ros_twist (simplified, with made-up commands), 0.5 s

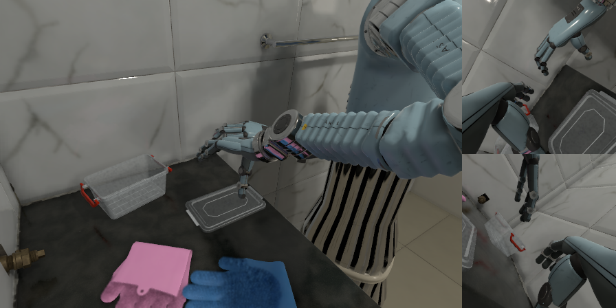R 383 143 59, 54 16 -83, 62 59 52, 108, tips 16 23 126, 25 155 127, 7 155 127, -11 156 122, -28 156 103. L 285 324 109, 13 26 -96, -91 42 -1, 108, tips 16 -23 126, 28 -193 103, 6 -196 114, -15 -186 109, -28 -156 103. Camera -16 793 509, 45 -73 -51, -84 -54 3

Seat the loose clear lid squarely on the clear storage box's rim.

right_twist: {linear: {x: 0.001, y: -0.001, z: -0.049}, angular: {x: 0.00, y: 0.00, z: 0.00}}
right_gripper: {position: 0.108}
right_thumb: {thumb_x: 0.000, thumb_y: 0.000, thumb_z: 0.000}
right_index: {index_x: 0.000, index_y: 0.000, index_z: 0.000}
right_middle: {middle_x: 0.000, middle_y: 0.000, middle_z: 0.000}
right_ring: {ring_x: 0.000, ring_y: 0.000, ring_z: 0.000}
right_little: {little_x: 0.000, little_y: 0.000, little_z: 0.000}
left_twist: {linear: {x: -0.001, y: -0.001, z: -0.048}, angular: {x: 0.00, y: 0.00, z: 0.00}}
left_gripper: {position: 0.108}
left_thumb: {thumb_x: 0.000, thumb_y: 0.000, thumb_z: 0.000}
left_index: {index_x: 0.000, index_y: 0.000, index_z: 0.000}
left_middle: {middle_x: 0.000, middle_y: 0.000, middle_z: 0.000}
left_ring: {ring_x: 0.000, ring_y: 0.000, ring_z: 0.000}
left_little: {little_x: 0.000, little_y: 0.000, little_z: 0.000}
